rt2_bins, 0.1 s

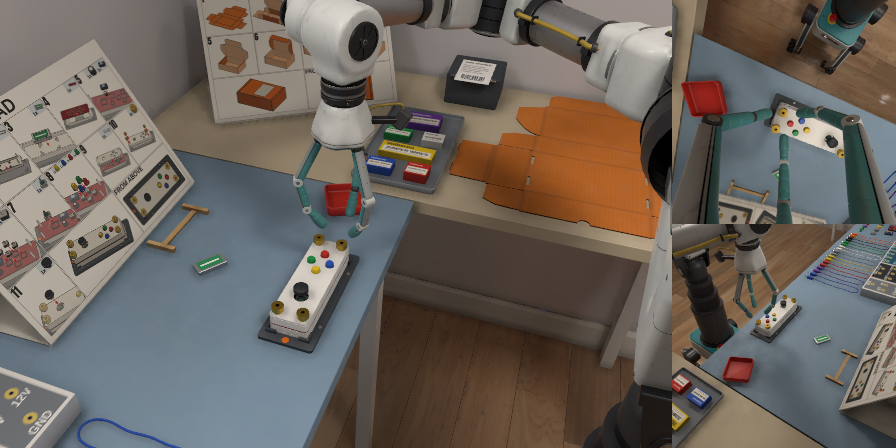R 482 -115 894, 0 0 -100, 5 100 0, 43, tips 0 -28 200, 24 14 200, -24 14 200. Base. Camera 197 564 1470, 31 -72 -62, -92 -40 1

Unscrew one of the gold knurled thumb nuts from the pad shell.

0 128 128 121 128 128 126 209 128 124 127 131 130 127 125 130 127 128 128 128
